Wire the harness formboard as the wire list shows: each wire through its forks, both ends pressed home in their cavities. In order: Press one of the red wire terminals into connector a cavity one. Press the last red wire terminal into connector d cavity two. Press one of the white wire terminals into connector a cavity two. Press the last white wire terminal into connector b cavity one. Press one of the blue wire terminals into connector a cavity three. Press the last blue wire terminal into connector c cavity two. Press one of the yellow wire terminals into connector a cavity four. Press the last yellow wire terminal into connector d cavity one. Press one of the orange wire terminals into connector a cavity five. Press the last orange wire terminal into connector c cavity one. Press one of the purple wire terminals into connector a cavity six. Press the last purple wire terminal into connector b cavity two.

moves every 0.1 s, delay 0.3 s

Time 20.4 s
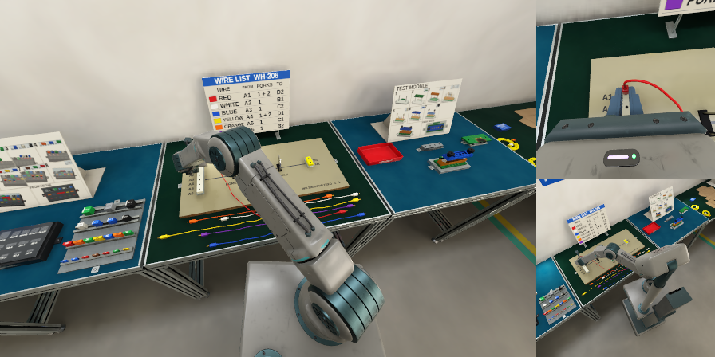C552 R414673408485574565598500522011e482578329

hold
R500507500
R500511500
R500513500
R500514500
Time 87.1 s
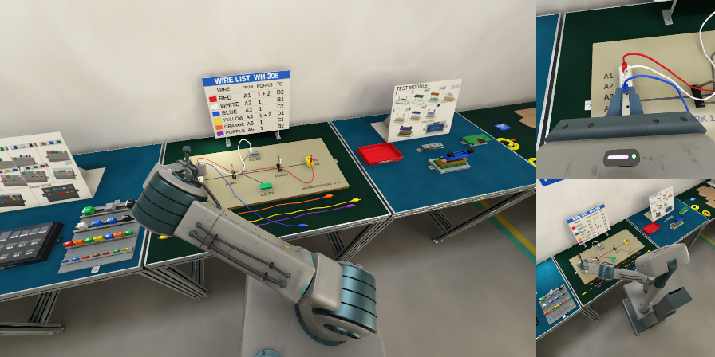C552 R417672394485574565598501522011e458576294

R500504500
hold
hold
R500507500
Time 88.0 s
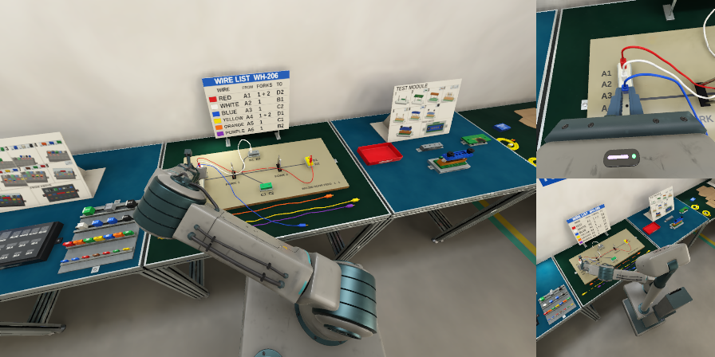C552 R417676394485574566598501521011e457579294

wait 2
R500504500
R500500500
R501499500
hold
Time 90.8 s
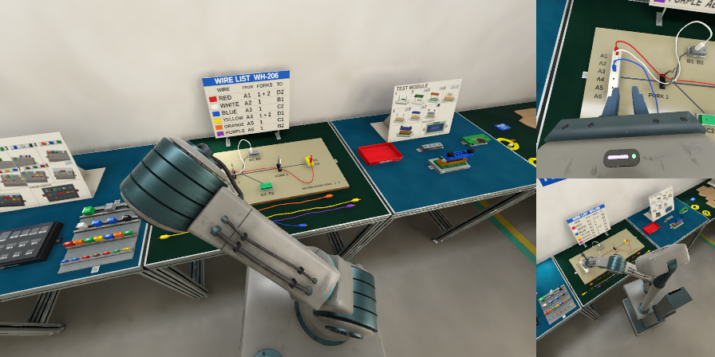C552 R432654376485581557591489540022e475549286

R534503483493485489500
R534503483494485489500
R533503483493485489500
R533503483493486488500
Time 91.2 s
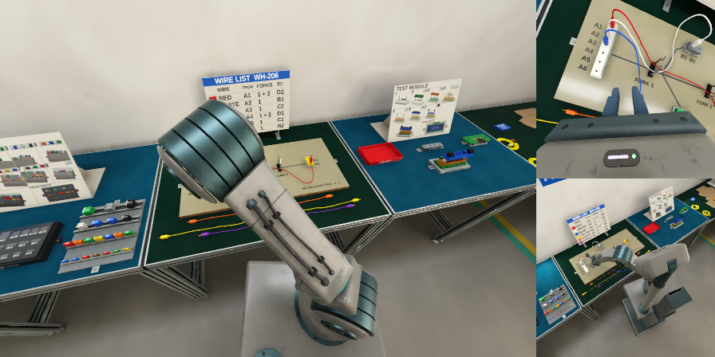C552 R447656368487588545576479562022e490540292

R535503483493488487500
R535504483493489486500
R535504483492490485500
R535505483492491485500
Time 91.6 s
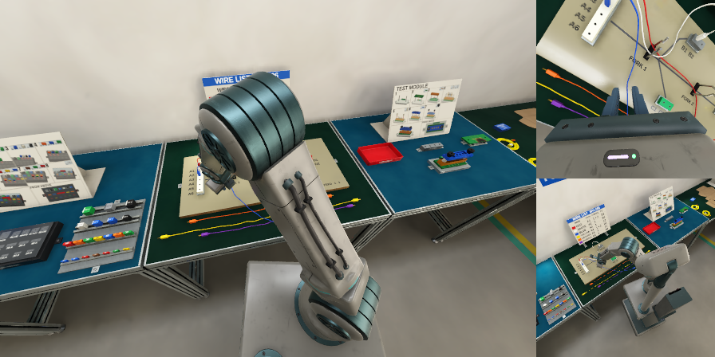C552 R461657362494593536558474578022e499535295

R535507484492492484500
R534510484492492484500
R534512484492492484500
R534513485492492484500
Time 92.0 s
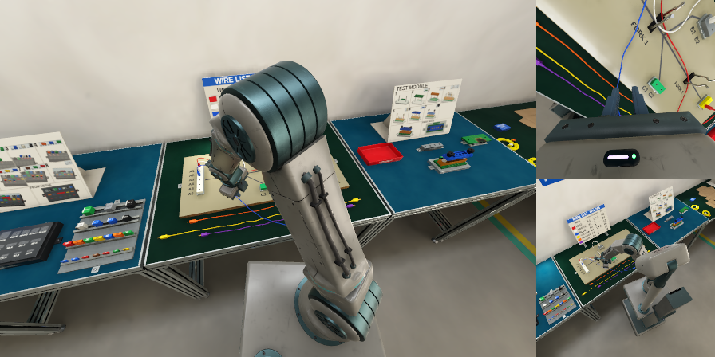C552 R474659356507596527542473586022e503534296

R533513485492492483500
R533513485492491483500
R533513485493491484500
R534512485493492484500
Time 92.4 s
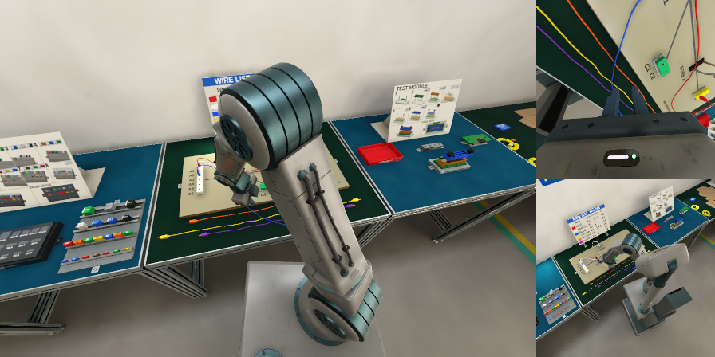C552 R488663349526595519525475593022e501535298

R533512485493492484500
R533512486492491484500e480515505
R533511486492491484500
R532511486493492484500
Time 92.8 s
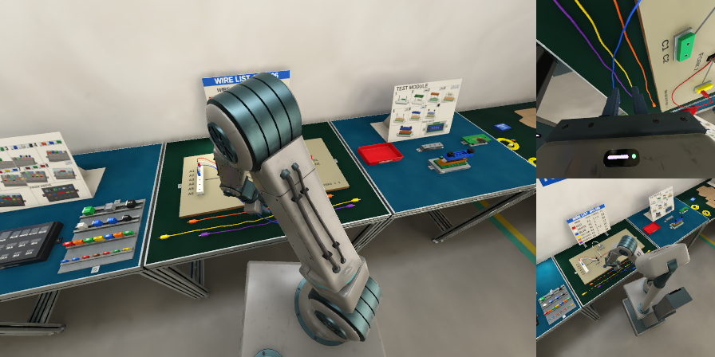C552 R502669344545588514508481598022e496539301

R530511487493492485500
R526509489494493487500
R521506491495495490500
R512504494497497494500
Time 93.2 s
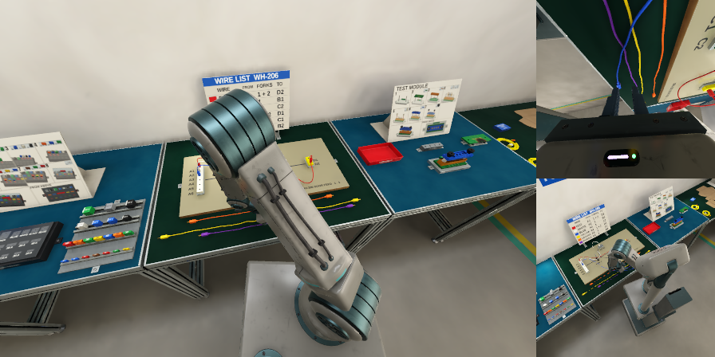C552 R517674337565575512491492599022e485548304

hold
hold
R500499500
hold
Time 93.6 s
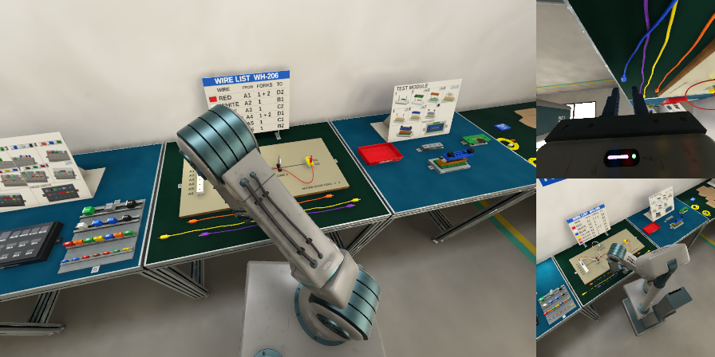C552 R524677334573568512484500599022e482552305

hold
hold
R513512502500507500500
R525522504500513500500
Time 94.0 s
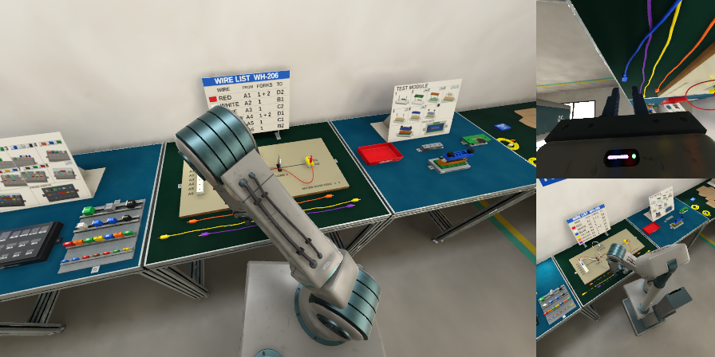C552 R524677334573567512484500599022e482552305

R529525505500511500500
R523520503500504500496
R515513499
R509508499
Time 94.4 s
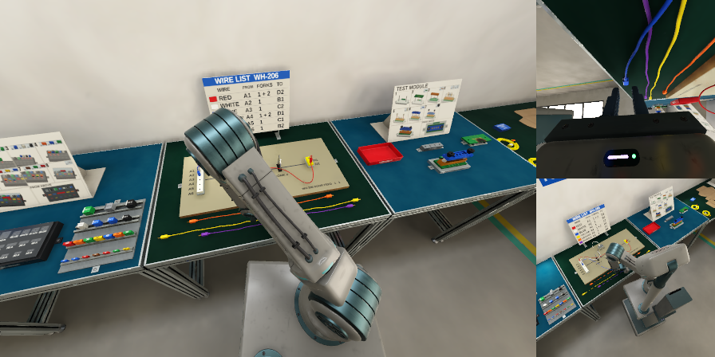C552 R531682335574567504495500600022e481557310

R504504500
hold
R500500500
R500500500500500500497
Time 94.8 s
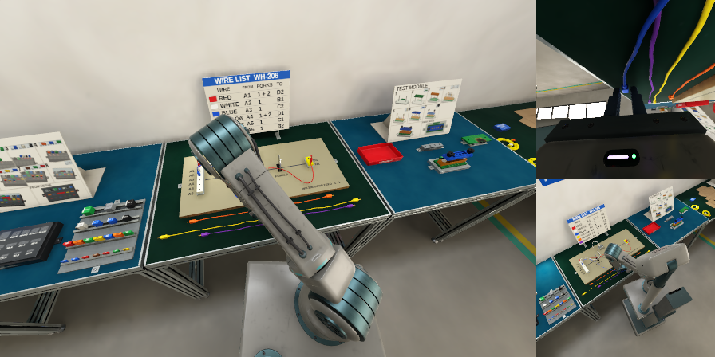C552 R536688335574567503497500600018e480563316

hold
R500500500500500500494
hold
R500500500500500500494
R500500500500500500494
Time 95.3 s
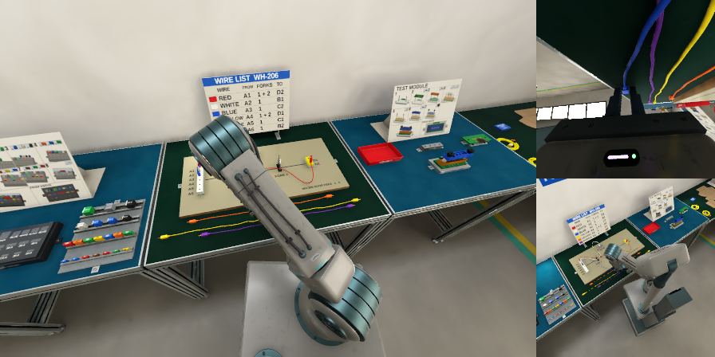C552 R536688335574567503497500600012e480564316

R500500500500500500495
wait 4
R501494500501502502500
R501487499501503505500
R502476498500506509500
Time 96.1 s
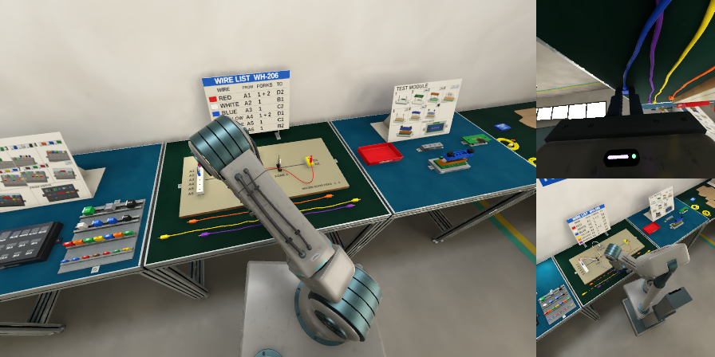C552 R536688336574567503497500600011e480564316

R503467498500508512500
R504459500501510515500
R506455502501511516500
R507454505500512516500
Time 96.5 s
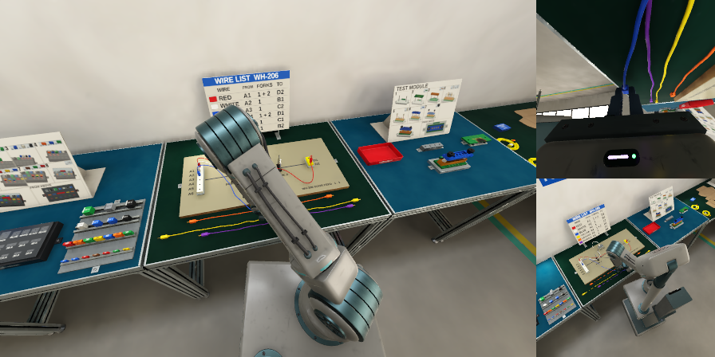C552 R537683335570572500501499600011e487556315

R508455507500512517500
R508456509501511517500
R509456510501511517500
R509457512502511517500
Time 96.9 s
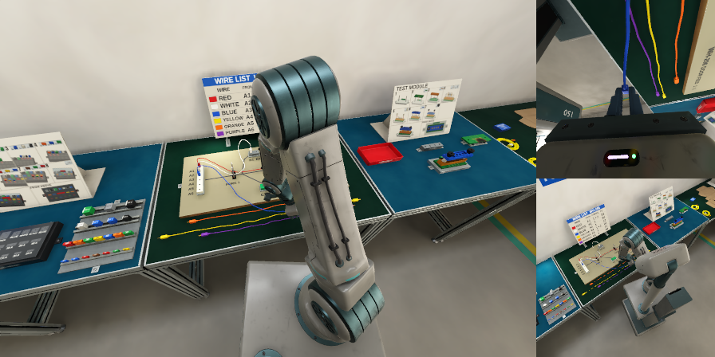C552 R539665336551585492516500599011e513534306

R508459516503510517500
R508466523506508516500
R508473531508507516500
R508481540510507516500
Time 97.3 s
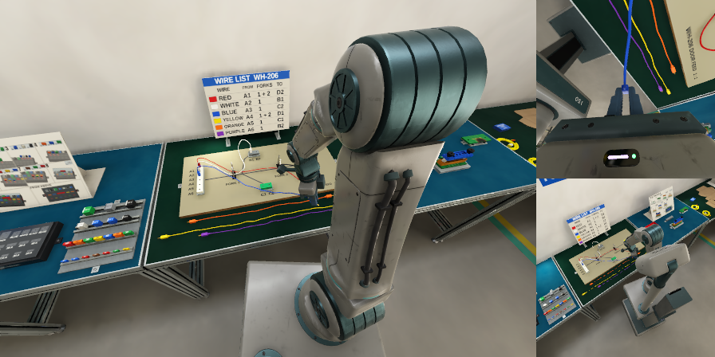C552 R542644341524596487532505595011e534523288

R508486546511507516500
R507488548511506516500
R507488549511506516500
R507489549511506516500
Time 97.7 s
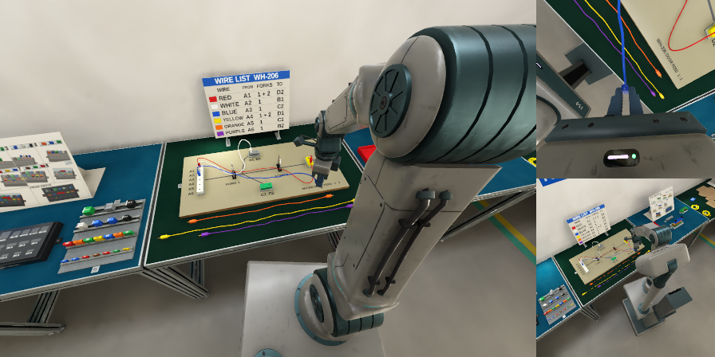C552 R545634352503600495540503592011e538523286

R506491549511507517500
R504495550512507517500e511511528
R503499550512507516500
R502504551511506516500
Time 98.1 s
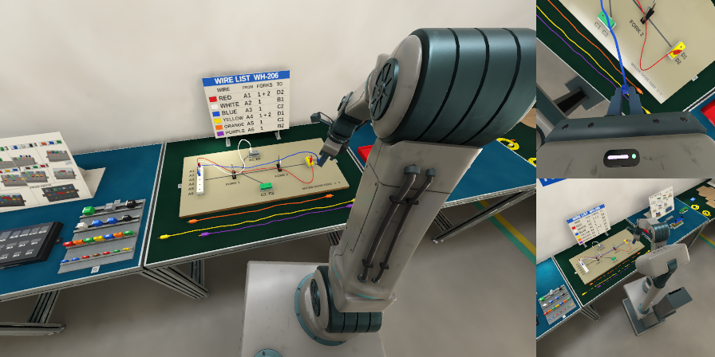C552 R548629372481598510548500588011e542525294

R501508551511506516500
R501513546510506515500
R502518538508505512500
R504525526506504509500
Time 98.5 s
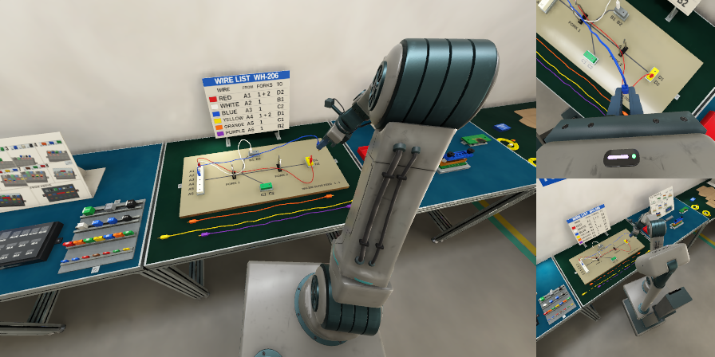C552 R549629396458586529556499583011e550533310

R505532516504502505500
R506537507
R507539502500501501500
R508541500e511520519
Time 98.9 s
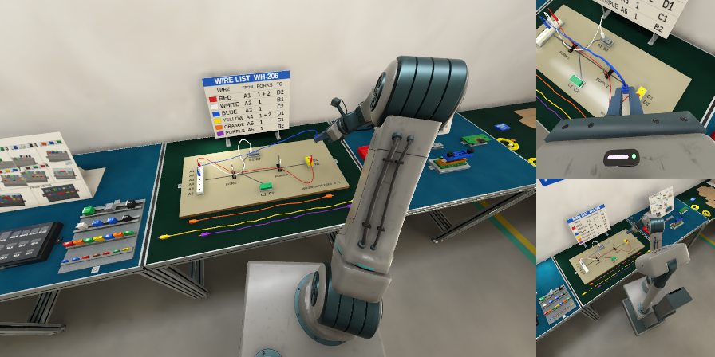C552 R550635409449576540561500579011e556540319

R508540499500500500500e510521518
R503535498
R497528497
R488518495500502500500
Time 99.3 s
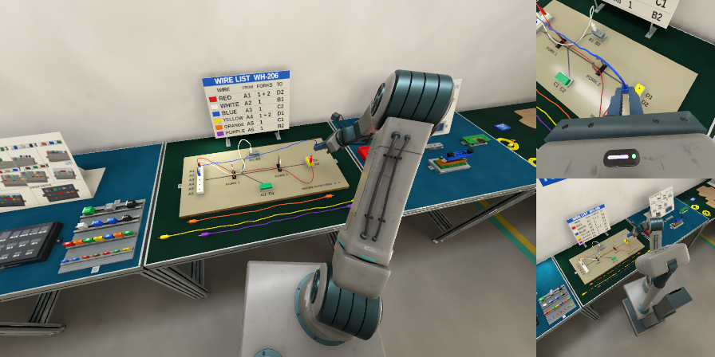C552 R553651411447574542562500578011e561548327

R481509493
R475499492499504500500
R474490492498506500500
R474479493495509500500
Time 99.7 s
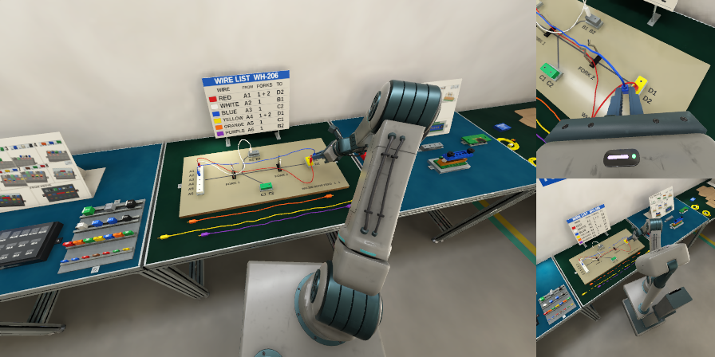C552 R552663410448574542563500578011e564553331

R475472496493511501500
R472471501491514501500
R467475507490515501500
R462484514490516500500
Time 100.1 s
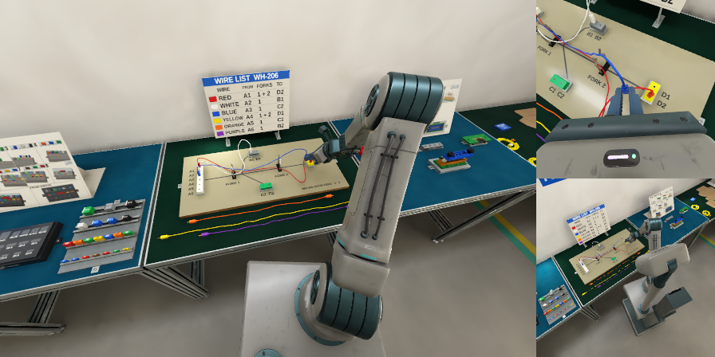C552 R542659407451575544569503572011e558547327

R458492520491517500500
R456497524493517500500
R457499524496517500500
R459502517500518498500
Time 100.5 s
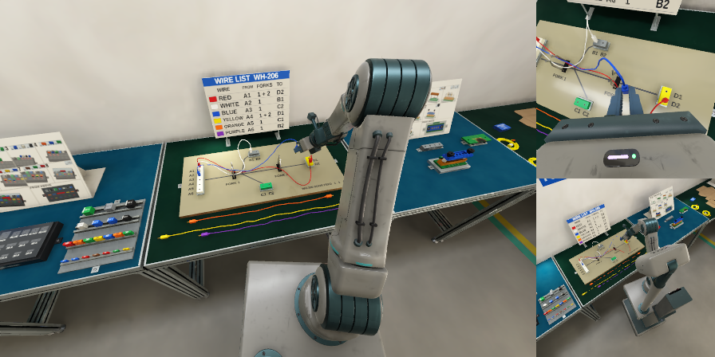C552 R529649410459581543582512556011e545541322

R462504506503519497500
R466508489504518496500
R472511475505518496500
R479514465505518496500
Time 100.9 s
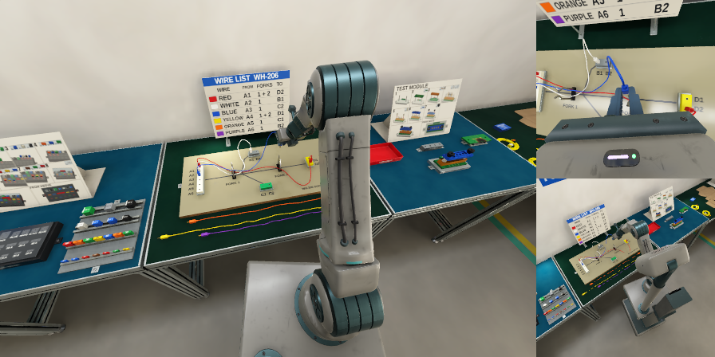C552 R512649418471584546593514533011e528543324

R487515459505519496500
R495517456505518495500
R502517455505518495500e498497495
R504518456505517496500
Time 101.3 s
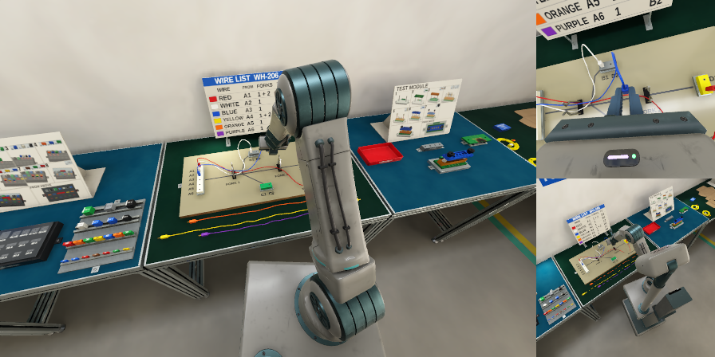C552 R500653410488581557599508509011e517541318

R505518459504516496500
R504518468503512497500
R503518478502509498500
R502516489502505499500
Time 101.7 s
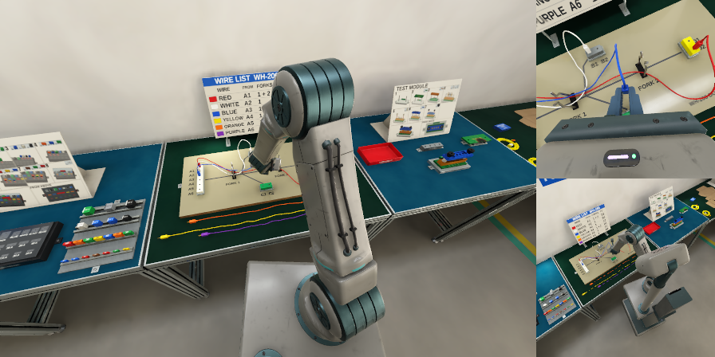C552 R499660392508577563599503483011e516539315

R501513495
R500507499
hold
hold
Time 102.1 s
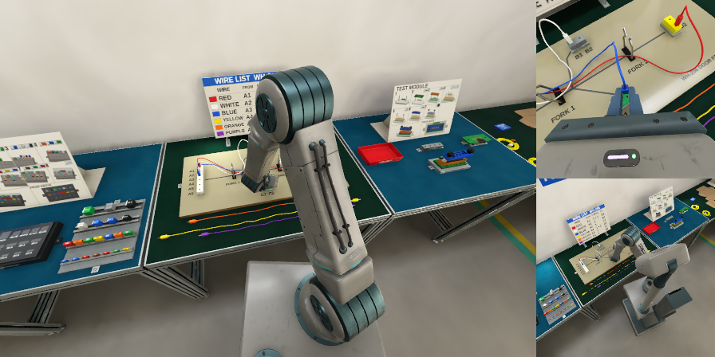C552 R500667381520574564595501470011e510543317

hold
hold
R500505500
R500511500
R500513500
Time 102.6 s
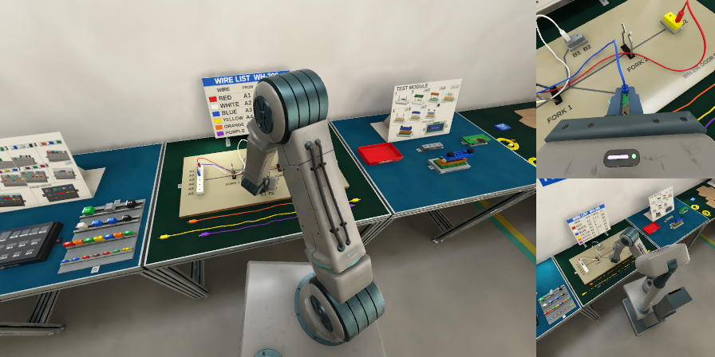C552 R501669381520574564595501470011e509544319

R500511500
R500508500
R500508500
R500506500
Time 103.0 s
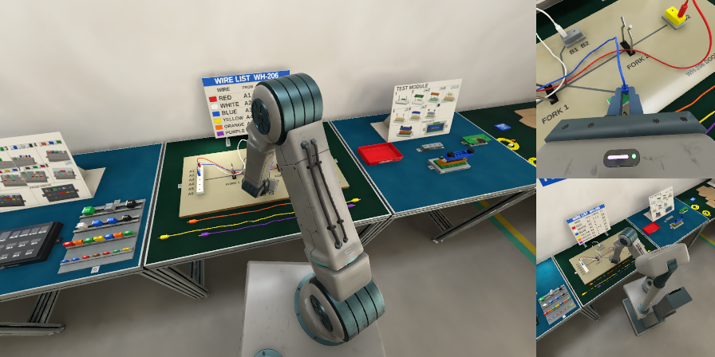C552 R500673381520574564595501470011e508547322

hold
hold
hold
R500505500
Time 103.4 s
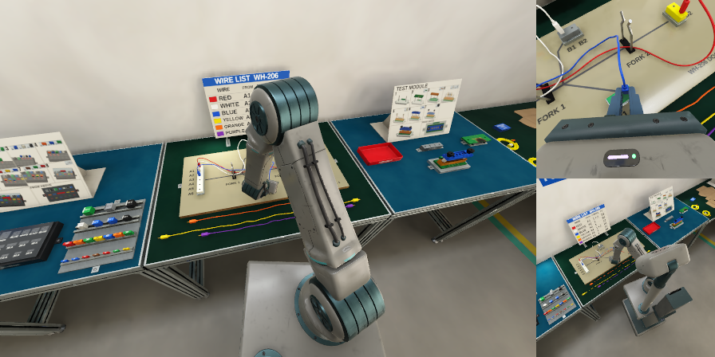C552 R500675381520574565595500470011e507549323

R500509500
R500511501
R500513501
R500510501
hold
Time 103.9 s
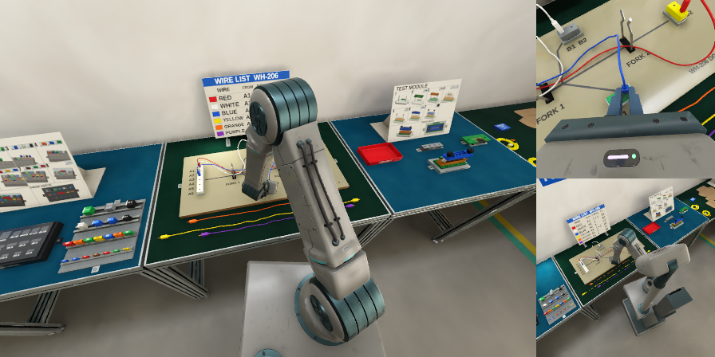C552 R500676382520573565595501470011e507549324

hold
R500504501
R500500501
R500499500
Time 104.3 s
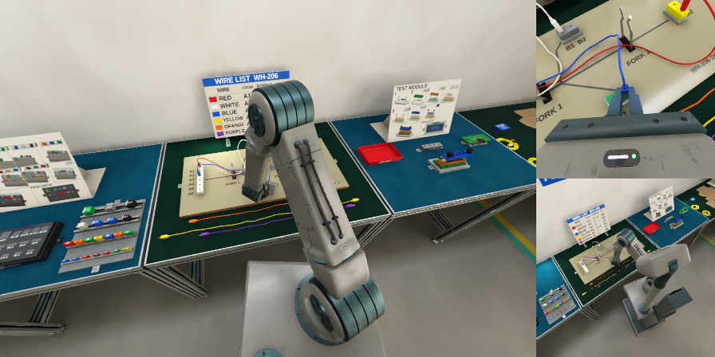C552 R500677382520573566595501470011e506551325

hold
hold
R500499500500500500510
R500499500500500500504
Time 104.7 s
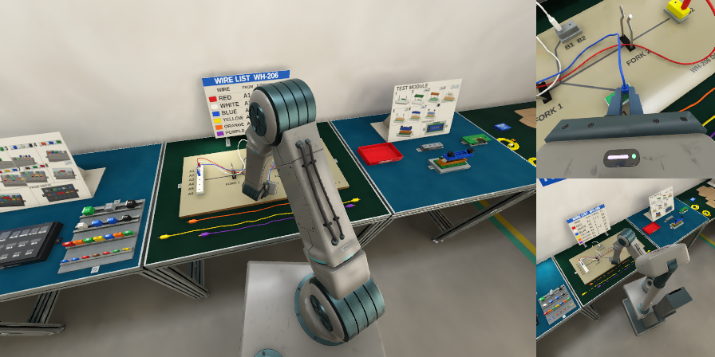C552 R501677381520574564595501470011e507550324

hold
hold
R500500500
hold
hold
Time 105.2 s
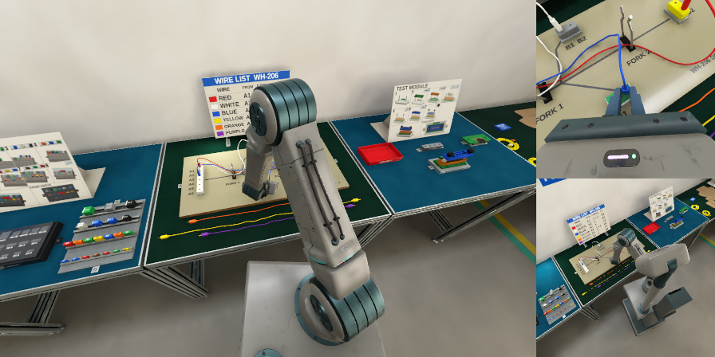C552 R500677381520574564595500470015e507550324

R499496497
R498491492500500500504
R496482486
R495474482500500500505
R494465479
R492460479499501500500
R488464481498503503500
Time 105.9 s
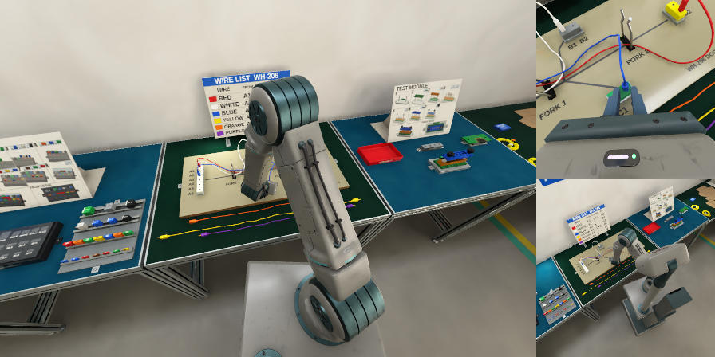C552 R499672377520574564596501470022e508544317

R484474483497506506500
R478488484495509509500
R472500484494511511500
R469508484494512513500
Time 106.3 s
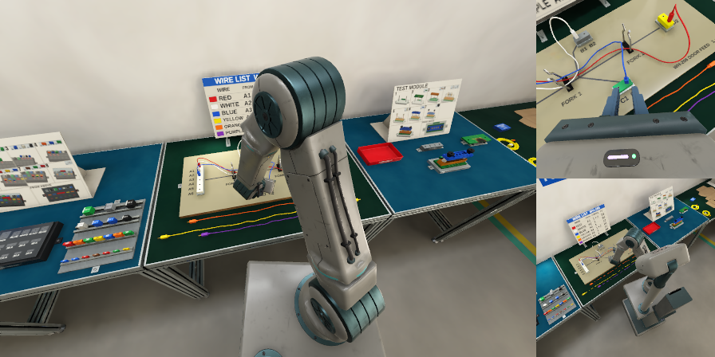C552 R495657369519576562595503468022e512533303

R468510485493512514500
R468510485493512515500
R468510484493512515500
R468511484493513515500
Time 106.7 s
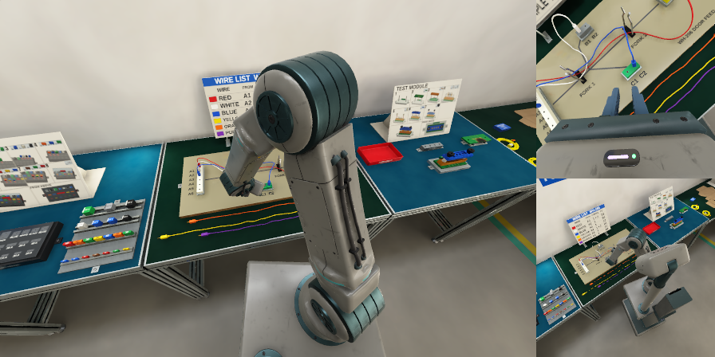C552 R484657362515583553587514453022e511533302

R468510484493513514500
R467510484492511515500
R467510483491509515500
R467510484489508515500
